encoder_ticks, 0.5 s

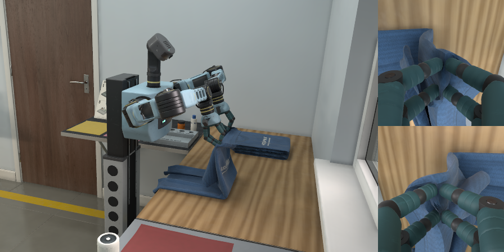R joints 118 41 -98 132 -89 84 90, 393 -95 256, 37 0 -93, -93 0 -37, 0, tips 19 -10 129, 19 6 128, -19 7 129, -19 -7 129. L joints 116 47 -96 134 89 -86 -93, 394 117 258, 38 0 -93, 93 0 38, 0, tips 18 11 129, 19 -5 128, -19 -8 129, -19 7 129. Torso joints 690. Base. Camera 667 -1551 779, -26 92 -30, 96 28 5
3388,2520,935,3548,1032,3008,3072,0,19,-10,129,19,6,128,-19,7,129,-19,-7,129,3365,2584,957,3575,3064,1067,989,0,18,11,129,19,-5,128,-19,-8,129,-19,7,129,690,0,0,2048

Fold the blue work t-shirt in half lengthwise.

3370,2510,925,3477,1013,2998,3013,0,19,10,118,19,-22,111,-19,-21,110,-19,22,110,3344,2564,948,3499,3042,1079,935,0,18,-8,119,19,20,110,-19,20,110,-19,-21,110,690,-28,1,2048
